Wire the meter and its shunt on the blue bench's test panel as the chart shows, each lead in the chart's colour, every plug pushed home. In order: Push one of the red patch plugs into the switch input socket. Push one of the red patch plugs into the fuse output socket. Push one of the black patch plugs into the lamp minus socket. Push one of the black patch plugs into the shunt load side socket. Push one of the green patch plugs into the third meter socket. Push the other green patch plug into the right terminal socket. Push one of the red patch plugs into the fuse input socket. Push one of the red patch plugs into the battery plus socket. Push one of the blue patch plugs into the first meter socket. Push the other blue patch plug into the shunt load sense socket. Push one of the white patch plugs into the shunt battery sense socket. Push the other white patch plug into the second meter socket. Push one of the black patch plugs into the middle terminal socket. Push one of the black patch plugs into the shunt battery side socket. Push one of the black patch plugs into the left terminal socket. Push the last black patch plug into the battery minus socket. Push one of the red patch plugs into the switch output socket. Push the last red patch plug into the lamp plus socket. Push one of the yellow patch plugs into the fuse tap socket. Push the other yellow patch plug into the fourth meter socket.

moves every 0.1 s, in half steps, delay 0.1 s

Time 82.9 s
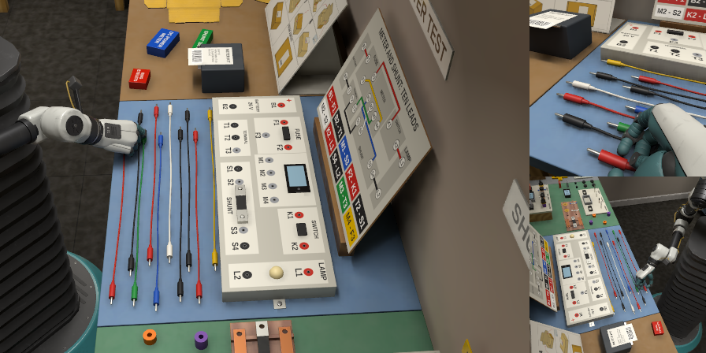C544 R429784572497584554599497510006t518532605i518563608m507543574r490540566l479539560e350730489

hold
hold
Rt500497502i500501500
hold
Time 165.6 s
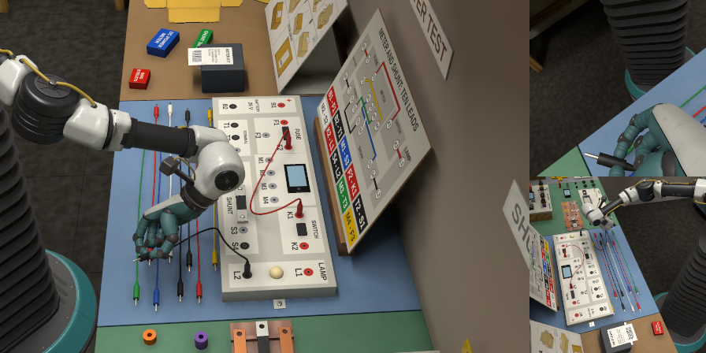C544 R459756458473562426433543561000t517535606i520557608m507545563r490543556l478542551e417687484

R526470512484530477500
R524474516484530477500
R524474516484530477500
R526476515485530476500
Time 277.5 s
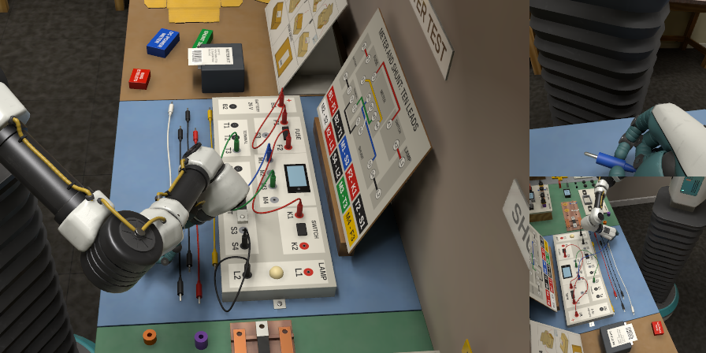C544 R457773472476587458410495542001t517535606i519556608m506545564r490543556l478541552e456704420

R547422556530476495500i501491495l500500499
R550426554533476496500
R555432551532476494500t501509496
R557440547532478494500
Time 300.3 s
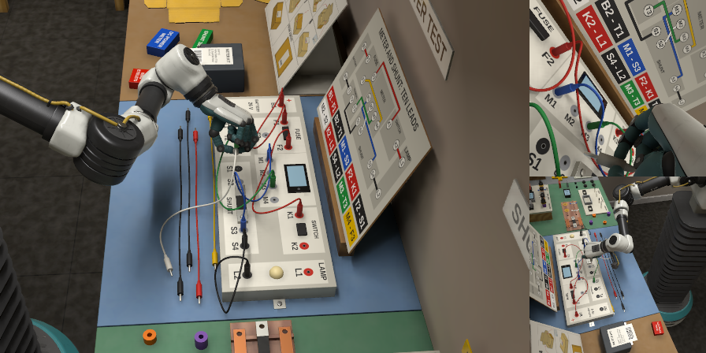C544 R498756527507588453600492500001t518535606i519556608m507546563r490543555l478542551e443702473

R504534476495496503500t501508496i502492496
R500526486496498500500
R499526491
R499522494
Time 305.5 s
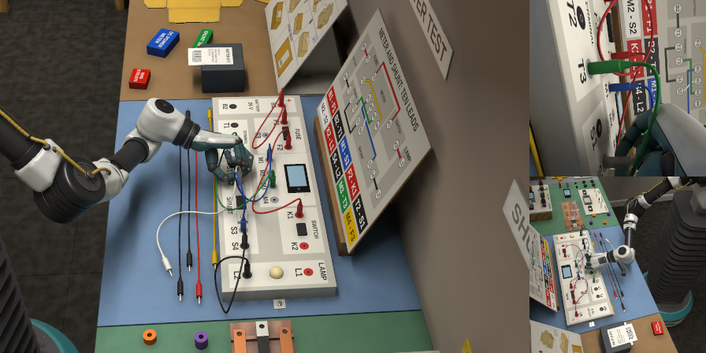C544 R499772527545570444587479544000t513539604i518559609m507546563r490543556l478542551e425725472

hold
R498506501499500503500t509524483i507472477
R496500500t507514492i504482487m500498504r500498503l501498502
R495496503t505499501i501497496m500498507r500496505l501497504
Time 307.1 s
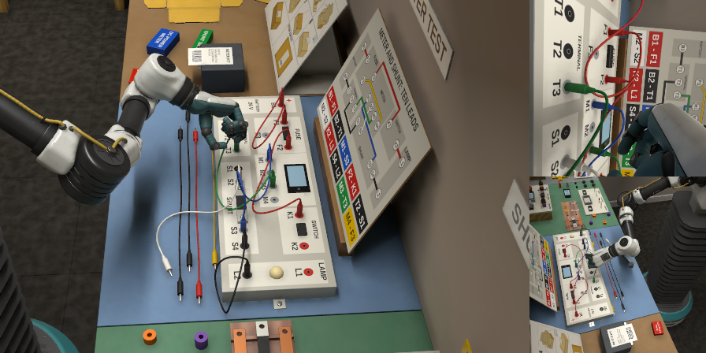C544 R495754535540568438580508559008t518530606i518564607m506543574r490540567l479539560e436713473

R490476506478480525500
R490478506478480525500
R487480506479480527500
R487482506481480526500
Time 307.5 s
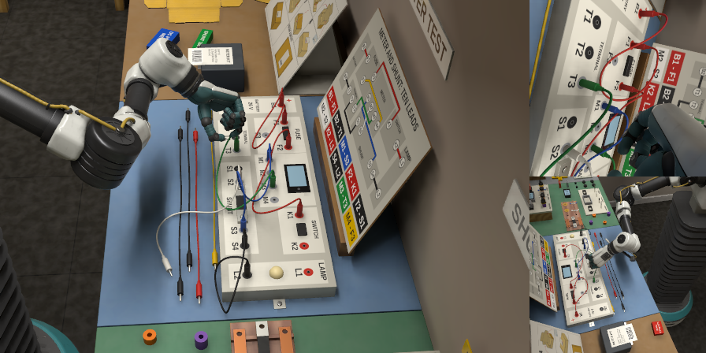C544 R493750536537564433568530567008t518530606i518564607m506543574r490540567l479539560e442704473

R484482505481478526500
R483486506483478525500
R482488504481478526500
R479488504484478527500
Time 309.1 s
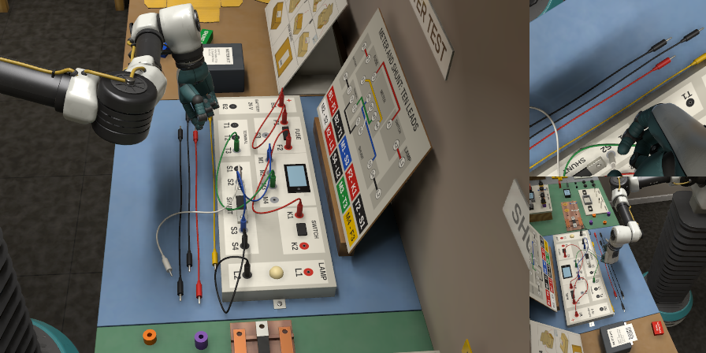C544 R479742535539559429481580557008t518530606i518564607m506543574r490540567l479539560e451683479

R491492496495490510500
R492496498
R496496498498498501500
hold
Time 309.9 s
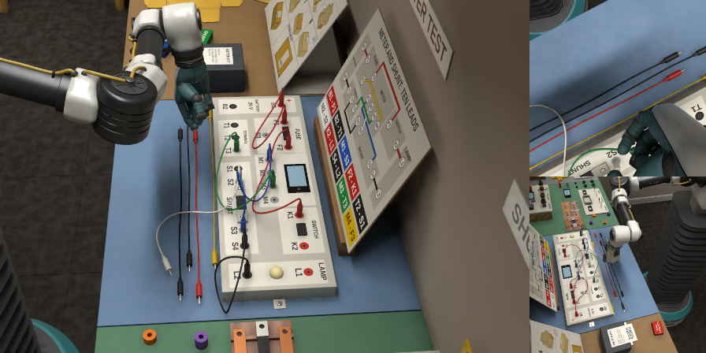C544 R478741534539559430473580553008t518530606i518564607m506543574r490540567l479539560e451684480

B507485468
B507483465
B505487475
hold
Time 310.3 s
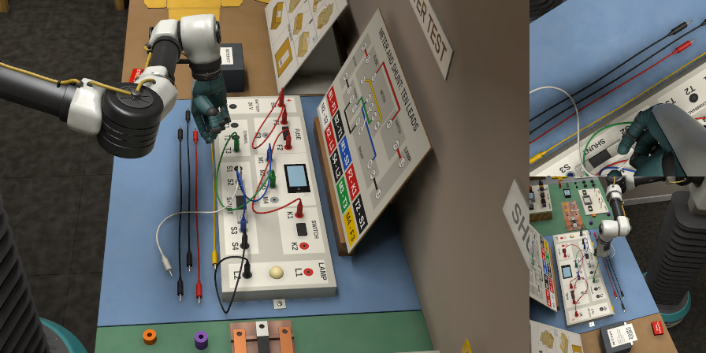C544 R488742522533560427477580555008t518530606i518564607m506543574r490540567l479539560e454684471

hold
hold
hold
hold
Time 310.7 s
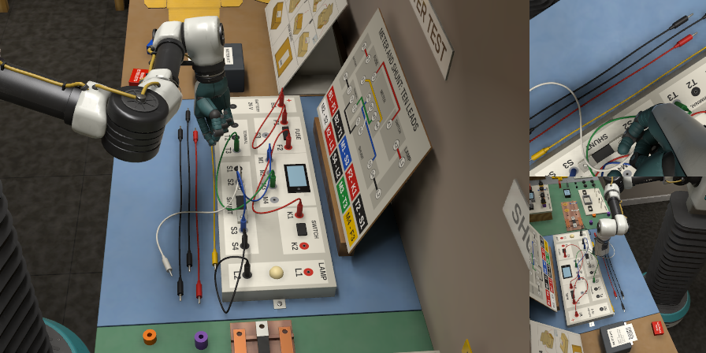C544 R487741521533559426478580555008t518530606i518564607m506543574r490540567l479539560e456684469

hold
hold
hold
R494494501
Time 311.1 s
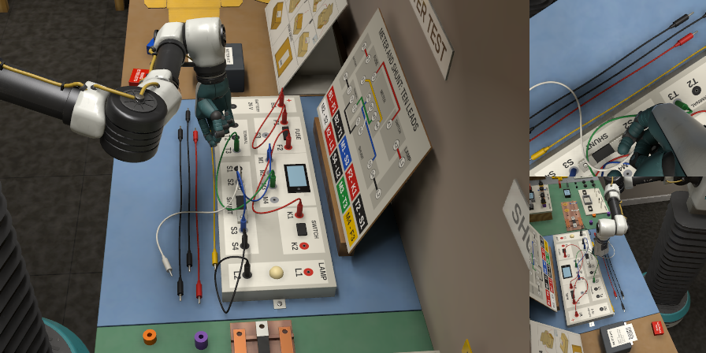C544 R488742521532560426478580555008t518530606i518564607m506543574r490540567l479539560e456684469

hold
hold
R492504495497494507500
R488510491494488513500
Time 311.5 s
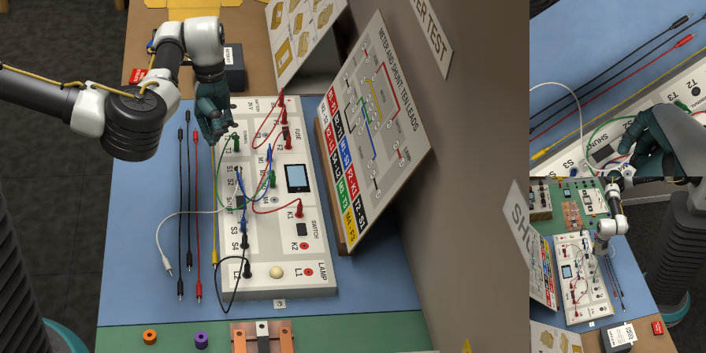C544 R487741521533559426477580555008t518530606i518564607m506543574r490540567l479539560e456684469

R479516489491482520500
R474518488491476524500
R470520486491472527500
R470520481491472527500
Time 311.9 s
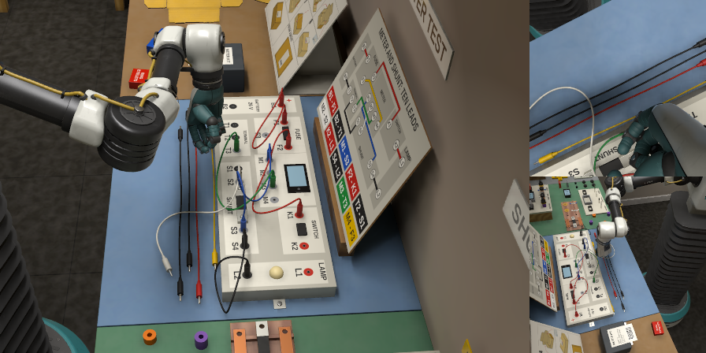C544 R484745519534560428459579546008t518530606i518564607m506543574r490540567l479539560e454689470

R470520479492472529500
R470520474492472529500
R470520471494472528500
R471522469494472528500
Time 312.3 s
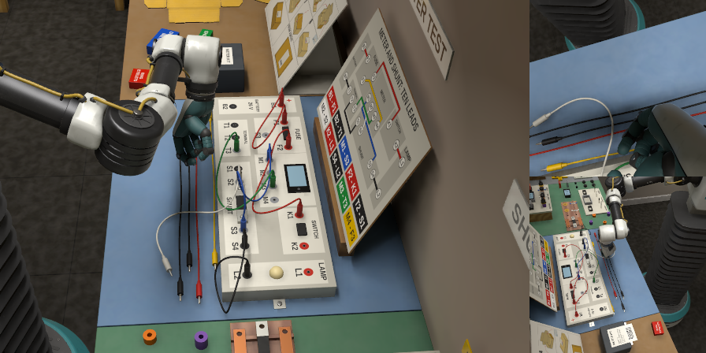C544 R478750515536563431437571532008t518530606i518564607m506543574r490540567l479539560e453691469

R472522466495472529500
R472526466495472529500
R473528465495472529500
R473530465495472529500
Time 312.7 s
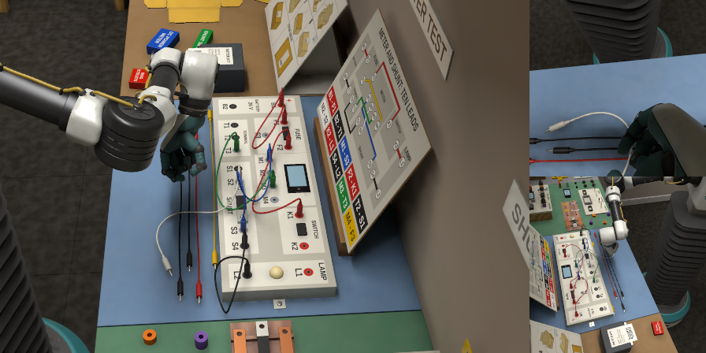C544 R473755508537567436420558515008t518530606i518564607m506543574r490540567l479539560e454686466

R475528464496472528500
R474526462496472528500
R473524460496472528500
R473524460497472530500
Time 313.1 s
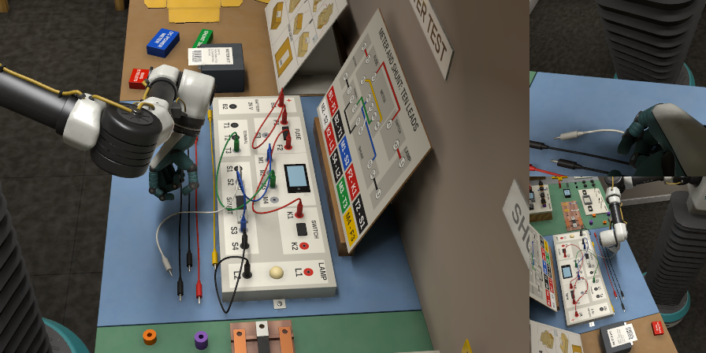C544 R469762501535573441409541497008t518530606i518564607m506543574r490540567l479539560e453688464

R474524458497472530500
R477524455497472530500
R478526453499472529500
R482530452501474528500
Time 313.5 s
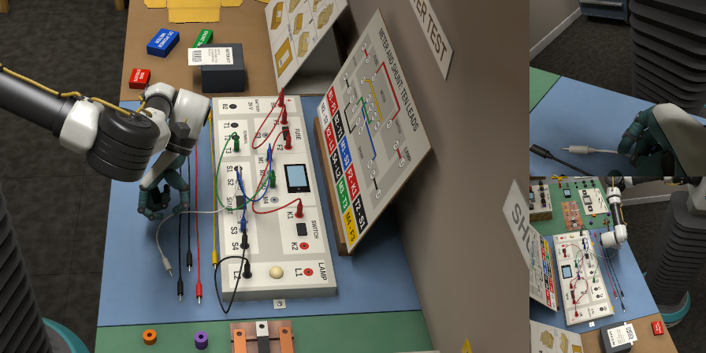C544 R464767492531578446405522478008t518530606i518564607m506543574r490540567l479539560e452688462

R486530455500476526500
R490528461500478523500
R492520472502484518500
R493512481502490511500
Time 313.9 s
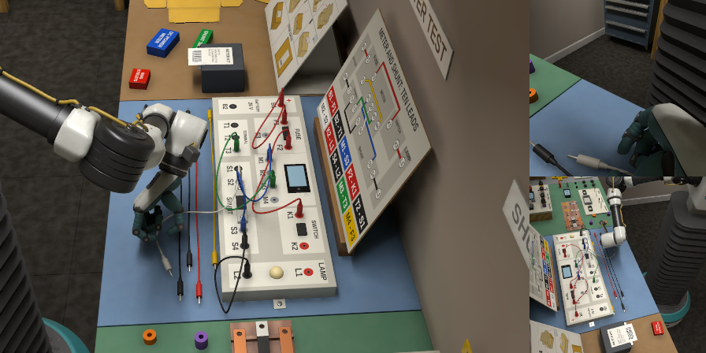C544 R462774484525584451407506463008t518530606i518564607m506543574r490540567l479539560e450691458

R496504490500494504500
hold
hold
hold
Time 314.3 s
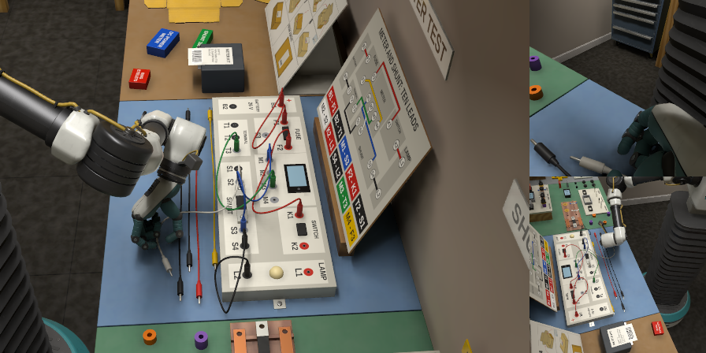C544 R461776482524585452409503459008t518530606i518564607m506543574r490540567l479539560e449691457

hold
hold
R499496503
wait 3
R503512482
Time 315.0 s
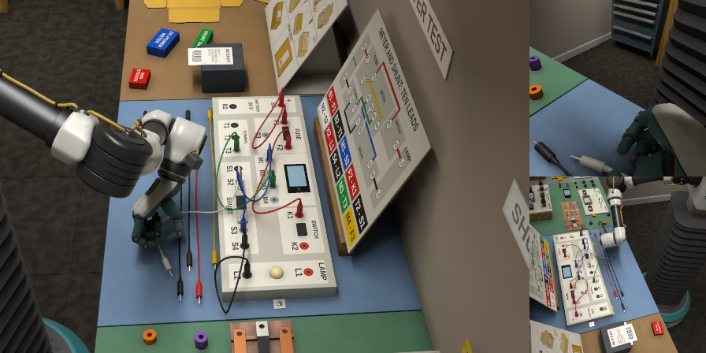C544 R461776482524585452409503459008t518530606i518564607m506543574r490540567l479539560e449692457

R506526464501500502500
R506532464
R504526481
R497520492
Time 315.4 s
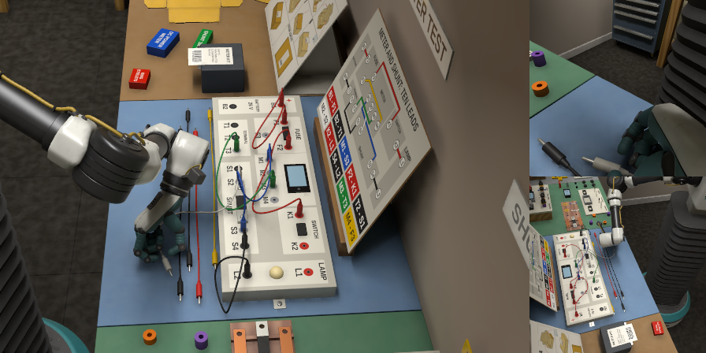C544 R463781477523585453409502459008t518530606i518564607m506543574r490540567l479539560e448693455

R493514497
R493508500
hold
Ri500500501
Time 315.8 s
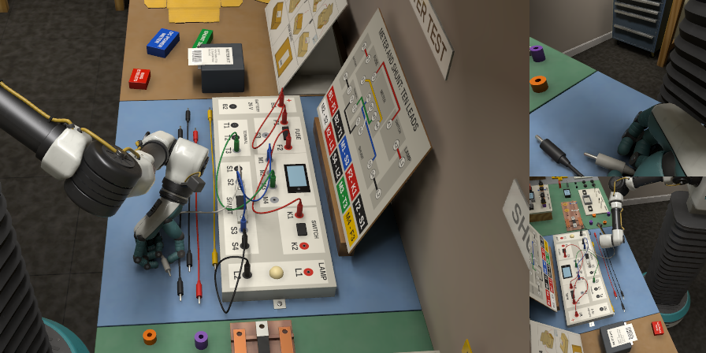C544 R462784476523585453409502459008t518530606i518563607m506543574r490540566l479539560e445699453

hold
Rr500501500
Ri499500502
hold
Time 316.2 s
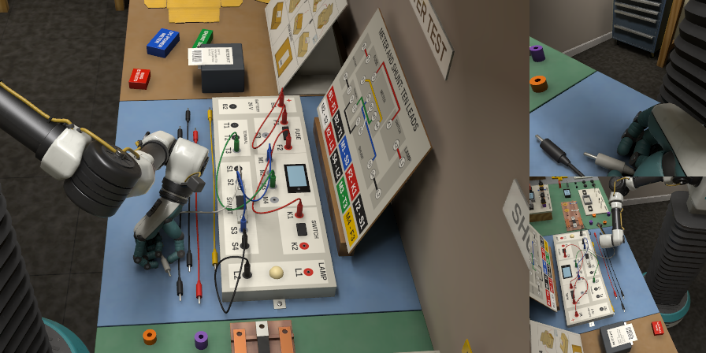C544 R462784476523585453409502459008t518530606i518563607m506543574r490540566l479539560e444699453

hold
Rt499505500i500496501
Rt500505500
R499500503i501495500
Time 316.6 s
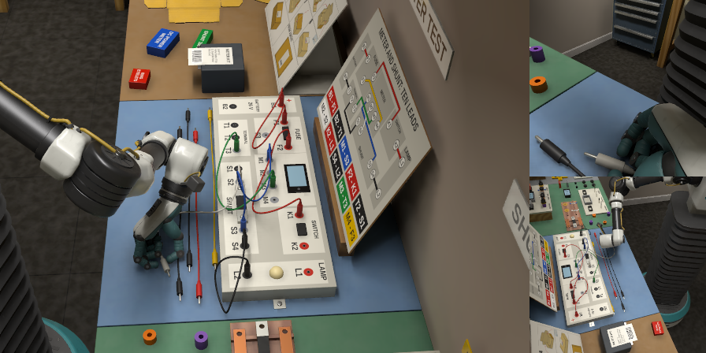C544 R462784476523585453409502459005t517532606i518562608m506543574r490541566l479539560e444699453

Rt500503500i500495500
Ri501495500
Rt500500499i500498499
Rt500504497i501494497m500500497r500500497l500500498
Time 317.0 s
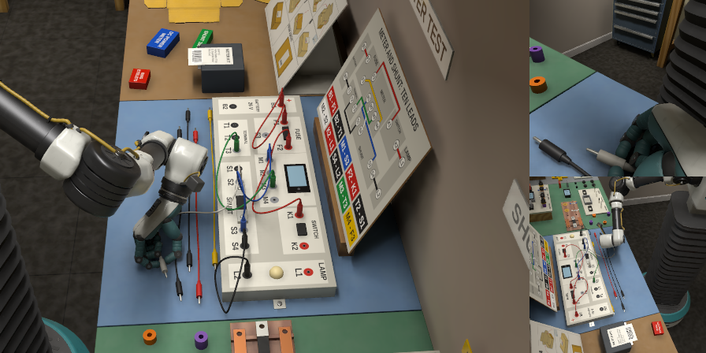C544 R462784476523585453409502459001t518535607i519558608m506543574r490541566l479539560e444699453

Rt501508495i502491495
Rm500500497l501500497
Rt501508496m500500497r500500497
R501494502i501492496m500500497l501501497
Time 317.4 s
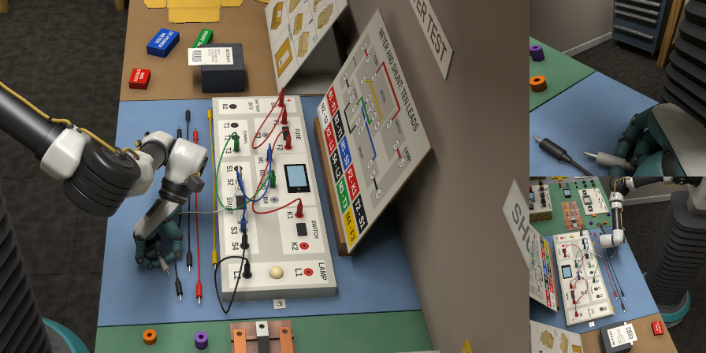C544 R462784476523585453409502459000t518535605i520557607m507543571r490541564l479539557e444699453

R501486502m500500497r500500497
R501476502t501507497m500500497r500500497l500500498
R498470501t500504499i499495498m500500497l500500498
R497466502t500503499i499496498m500500497r500500497l500500498
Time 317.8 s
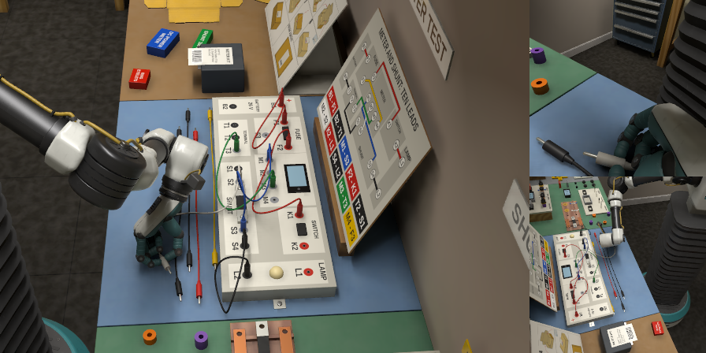C544 R462781476523585453409503459000t518536605i520557607m507544567r490541560l479540554e447695454

R497468502496500500500m500500497l500501498
R497474502m500501498r500501498
Rl500501499
R498492501498500501500
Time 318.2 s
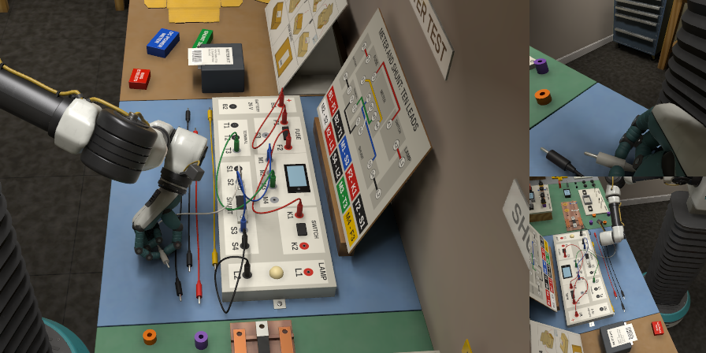C544 R462777476524584451409502459000t517535606i518557608m507544564r490541558l479541552e452685457

Rr499501499
hold
hold
R500486512499506494500t501505498i501495498
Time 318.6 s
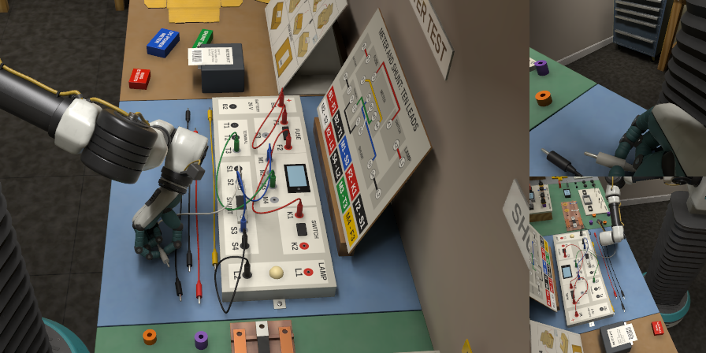C544 R462777476523584451409501459001t517535606i518557608m507544564r490542557l478541552e452685457

R502476527497514488500t501507496i501493496
R506464543493522481500t501508496i502492496r500501499
R508458551492528476500m500501499
R510454555493532474500l500501499
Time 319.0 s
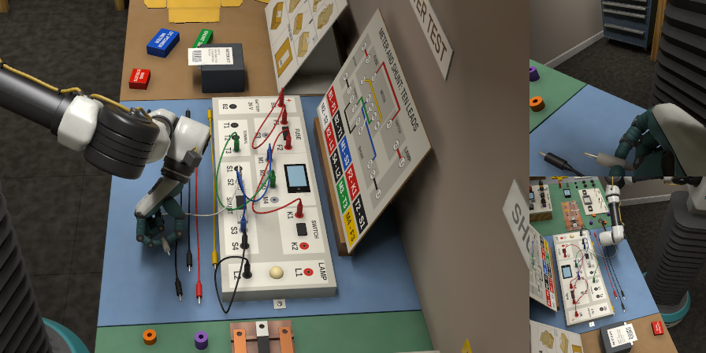C544 R463772482525580446405508469000t517535606i519557608m507544564r490543557l478541552e453684459

R516450556495532473500i501492496
R518452555495532473500
R522454555498532473500
R526456552499532472500
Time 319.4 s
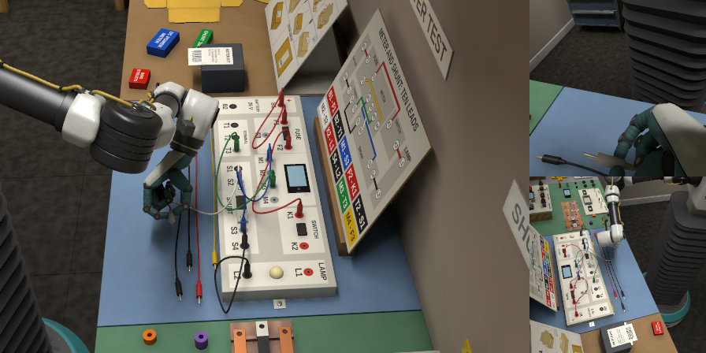C544 R466763492526574438404525489001t517535606i519557608m507545563r490543556l478542551e454684463

R532456551502532473500
R534462547504532472500
R536464543505532474500
R539468540506530472500
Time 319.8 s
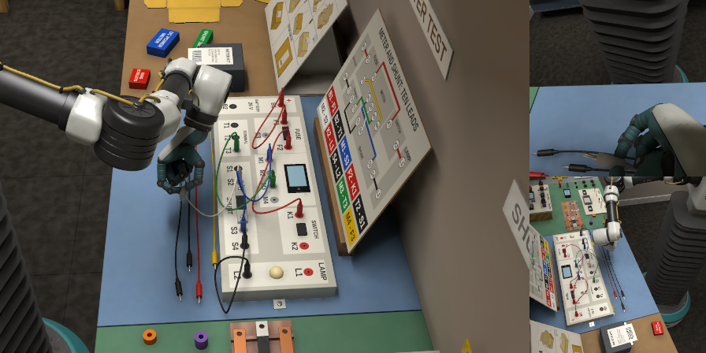C544 R473755502525570433410543511001t517535606i519557608m507545563r490543556l478542551e454685466

R539468537507530474500
R541470536509530473500
R539474532509530473500
R538476531509532473500
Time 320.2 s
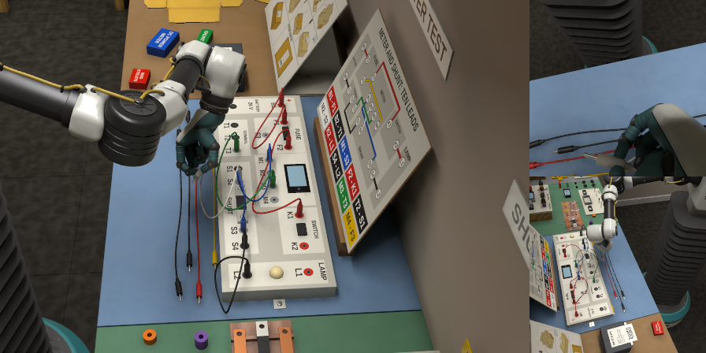C544 R481750509523569432423556531001t517535606i519557608m507545563r490543556l478542551e455685468

R539480528507532474500
R537482526507530474500
R535484523506530472500t502509496i501491495
R534484521508530471500i501492495
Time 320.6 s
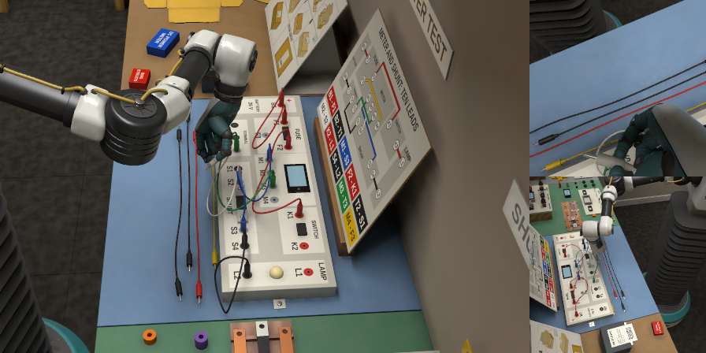C544 R489747514520569431443566549001t517535606i519557608m507545563r490543556l478542551e455686470

R532488520508530471500i501492496
R530490519509530473500t501508496
R529494520509530473500
R528494518508530471500
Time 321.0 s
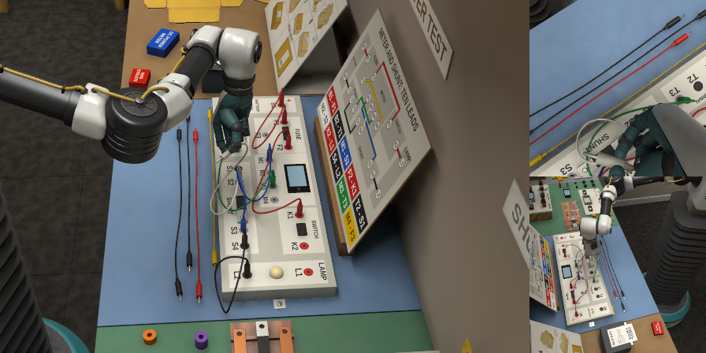C544 R496745518518569430468571562000t517535606i519557608m507545563r490543556l478542551e455686471

R526496519508530471500
R526498519508530471500
R526500519511530472500
R525502517511528472500
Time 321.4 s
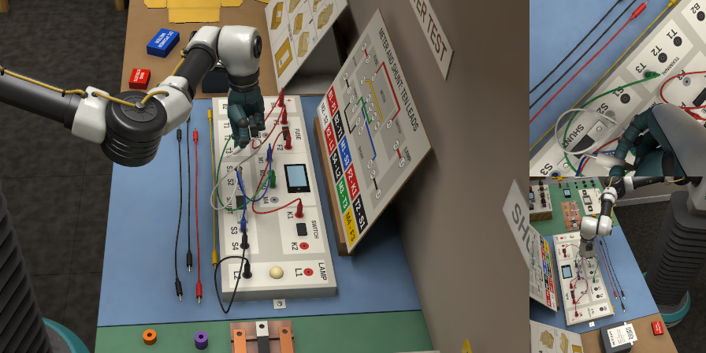C544 R502745522517570431495571570000t517535606i519557608m507545563r490543556l478542551e455688472

R524502516511528472500
R524506516511528472500
R524506516511530472500
R524508516511530472500
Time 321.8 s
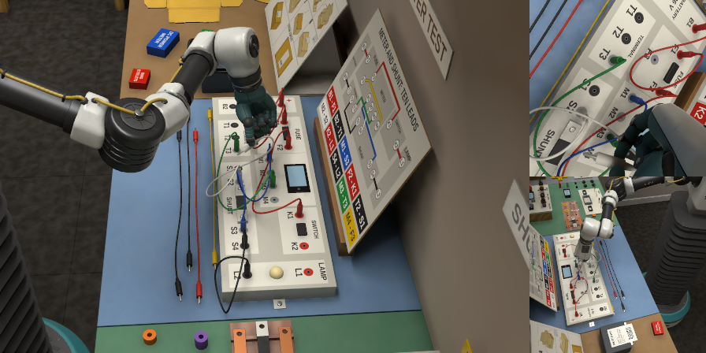C544 R507747526517572433522564574000t517535606i519557608m507545563r490543556l478542551e454692472

R523508514512530474500
R521510511512528474500t501509496i501491495
R521512508512528474500t502508496i501492495
R519514507511530472500
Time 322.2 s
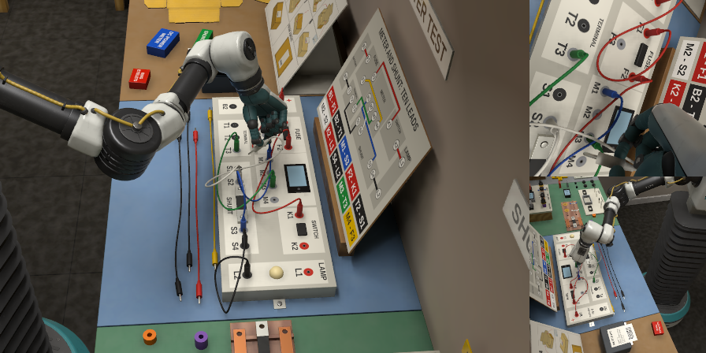C544 R512749528516575436548551571000t517536606i519556608m507545563r490543556l478542551e451700475

R518516506511530472500
R515518505513530471500t501509496i501491495
R514518503514528473500
R511522503514528473500i502491495
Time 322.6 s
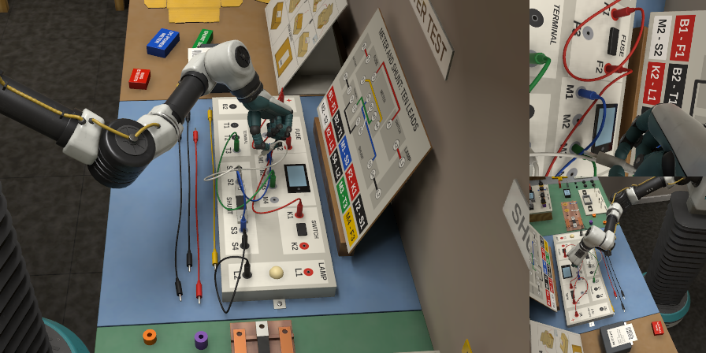C544 R516753530517577439570535563000t517535606i519556608m507545563r490543556l478542551e447707477

R510522501514528473500t501508496i502492496
R506524501513528471500
R506524501513526471500
R501524502512522474500
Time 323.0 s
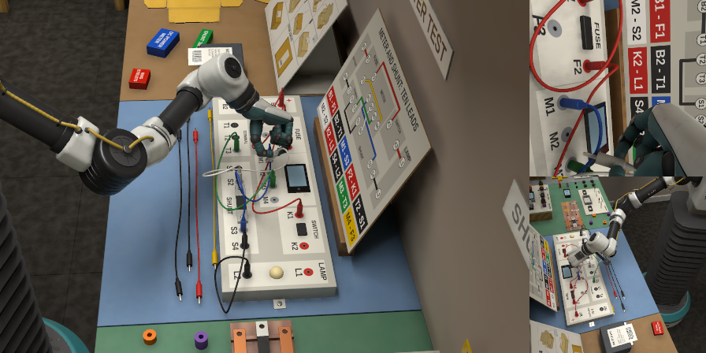C544 R518758530520579442585515550000t517535606i520557608m507545563r490543556l478542551e442715479

R500522500513518475500
R498516501510512482500
R498510501506508487500
R497502502503504493500
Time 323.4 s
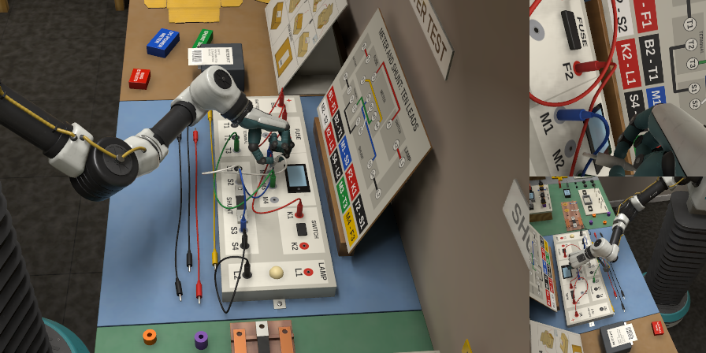C544 R519763531525580446591499540000t517535606i520557608m507545563r490543556l478542551e438720481

hold
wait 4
R499496498
hold
hold
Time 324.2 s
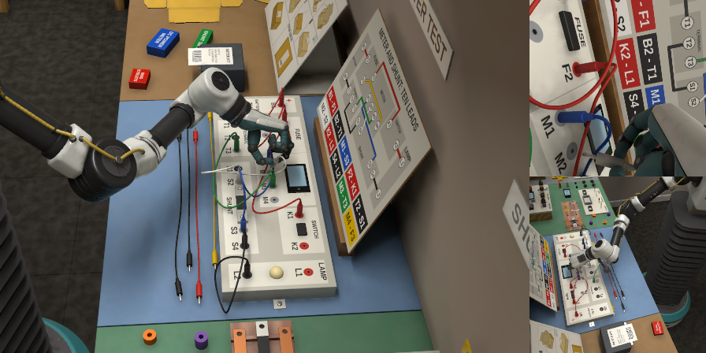C544 R519763531526580447592496539000t517535606i520557608m507545563r490543556l478542551e437721481

R497496499
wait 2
R500508496
R501520494
R504524491
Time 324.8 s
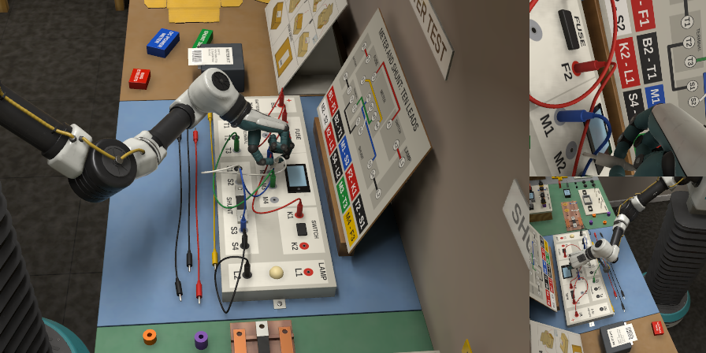C544 R519763530526580447592496539000t517535606i520557608m507545563r490543556l478542551e437721481

R502516492
R500508493
hold
Rt502510495i501490494
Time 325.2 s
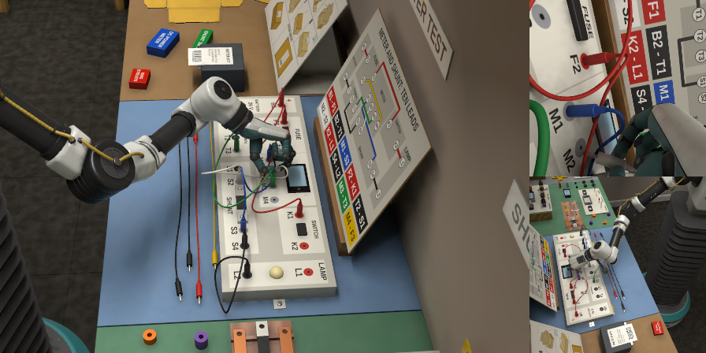C544 R520767529526580447592496539000t517536606i520556608m507545563r490543556l478542551e436722481

Rt502512494i501488493
Rt503514493i502487492
R496498500503502498500t503516491i501485490
R493496497507506496500t503512494i501488493m500500499
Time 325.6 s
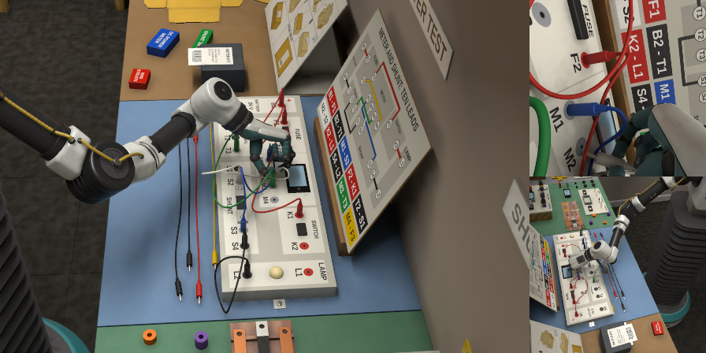C544 R520768528526580447592496539000t517536606i521556608m507545563r490543556l478542551e436722481

R487496498507508493500t502508497i502492496r500501499
R480496505t502508496
R471496514
R465496519t501508496i501492495
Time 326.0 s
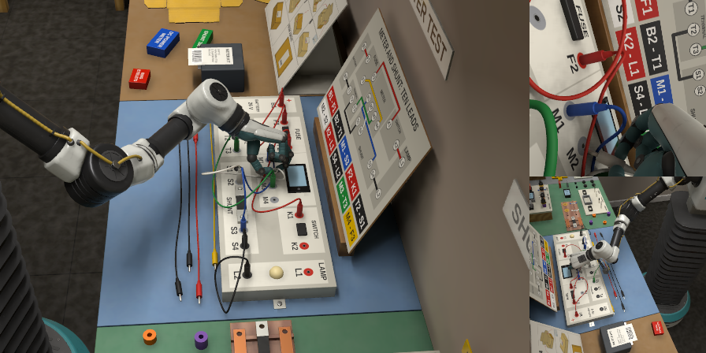C544 R518768529527582449593492535000t518536606i519556608m507545562r490544556l478542551e435723479

R472498515
hold
R507494496
R527490483
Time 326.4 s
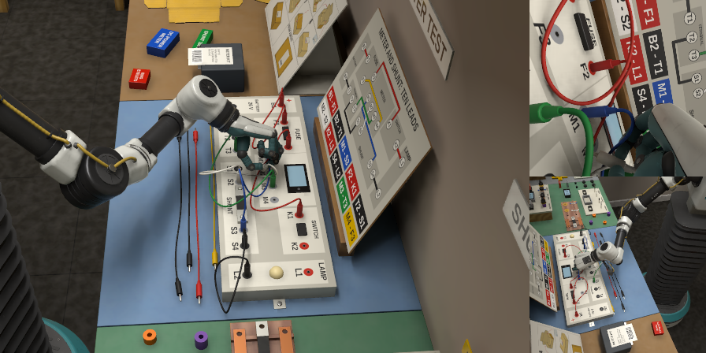C544 R513768531527582449593492535000t517536606i519556608m507545562r490544556l478542551e433725480

R537492480
R529498486
R517502494
R507500500
